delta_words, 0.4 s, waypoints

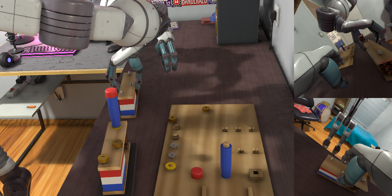R -126 543 1162, -2 100 1, -100 -2 5, 49, tips 22 22 153, 34 91 154, 9 92 154. L 30 535 1277, 8 90 -42, -17 43 89, 60, tips 21 -18 153, 30 -98 154, 6 -99 154. Base. Camera 634, -4 46 89, 100 10 0

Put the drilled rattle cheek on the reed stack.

R up 19 tipaway 0 open 4t500498500i500502500m500502500 L right 0 close 1t500500500i500500500m500501500 B500500500
